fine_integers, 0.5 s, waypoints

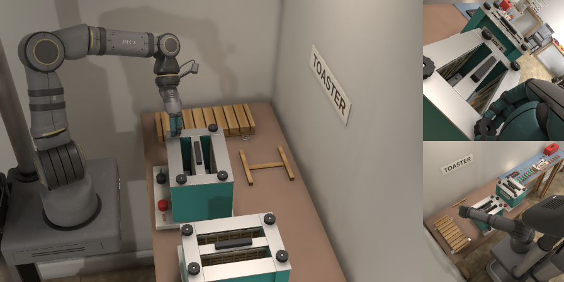R 348 125 170, 1 0 -100, -5 -100 0, 18, tips 13 24 104, 18 55 105, 4 54 105. Base. Camera 271 -900 1009, 13 75 -65, 99 -16 0
34826,12504,16953,-31390,742,-128,1805,1257,2355,10423,1802,5450,10513,384,5389,10457,0,0,0

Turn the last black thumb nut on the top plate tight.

34808,12512,16842,-31074,4564,-1,289,1473,3990,9914,1698,4137,10066,324,4981,10326,-3,-7,1
